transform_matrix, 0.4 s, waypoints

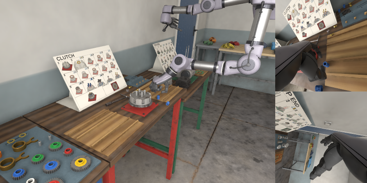R 643 -365 338, -59 -67 -45, 68 -71 16, 96, tips 15 -12 123, 26 105 124, 5 106 125, -16 106 122, -40 102 103. L 438 378 42, 0 0 -100, -88 -47 0, 15, tips 15 -26 108, 23 -67 110, 5 -44 74, -11 -40 66, -27 -38 59. Base. Camera 8 1292 492, 49 -78 -40, -84 -54 2
right matrix: 0.429 0.684 -0.590 0.643 0.209 -0.711 -0.672 -0.365 -0.879 0.165 -0.447 0.338; gripper: 0.096; thumb: 0.015 -0.012 0.123; index: 0.026 0.105 0.124; middle: 0.005 0.106 0.125; ring: -0.016 0.106 0.122; little: -0.040 0.102 0.103
left matrix: 0.473 -0.881 -0.004 0.438 -0.881 -0.473 0.003 0.378 -0.004 0.002 -1.000 0.042; gripper: 0.015; thumb: 0.015 -0.026 0.108; index: 0.023 -0.067 0.110; middle: 0.005 -0.044 0.074; ring: -0.011 -0.040 0.066; little: -0.027 -0.038 0.059
base: 0.000 0.000 0.000

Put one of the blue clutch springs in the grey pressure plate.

right matrix: 0.429 0.684 -0.590 0.643 0.209 -0.711 -0.672 -0.365 -0.879 0.165 -0.448 0.338
left matrix: 0.472 -0.881 0.003 0.438 -0.881 -0.472 -0.005 0.379 0.006 0.000 -1.000 0.013; thumb: 0.015 -0.025 0.108; index: 0.023 -0.068 0.110; ring: -0.011 -0.040 0.065
